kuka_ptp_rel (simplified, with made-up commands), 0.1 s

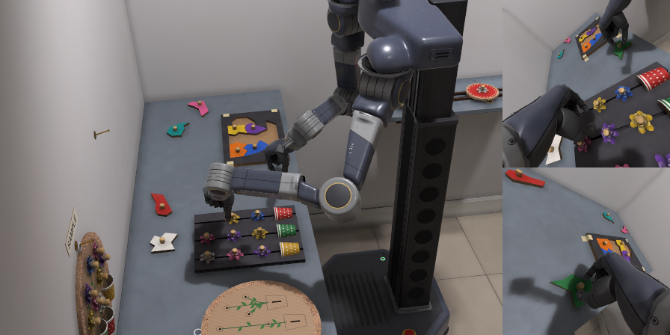R joints 66 0 -122 101 -37 -105 91, 326 -57 815, 0 0 -100, 71 -70 0, 10, tips 15 28 125, 15 64 126, 7 43 74, -10 40 66, -21 39 60. L joints 50 54 -81 74 87 -71 -68, 493 168 859, 0 0 -100, -12 99 0, 13, tips 15 -27 124, 15 -67 125, 6 -44 74, -10 -40 66, -21 -39 60. Torso joints 624. Base. Camera 457 1503 1992, -3 -80 -59, -99 8 -6

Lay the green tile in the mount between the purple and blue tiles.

R: PTP_REL {A1 -0.13, A2 0.13, A3 -0.01, A4 -0.46, A5 0.20, A6 0.33, A7 0.45}
R: GRIP(2.9)
R: SET_thumb({thumb_x 0.0, thumb_y 1.5, thumb_z 0.0})
R: SET_index({index_x 0.5, index_y -2.4, index_z 0.1})
L: GRIP(12.4)
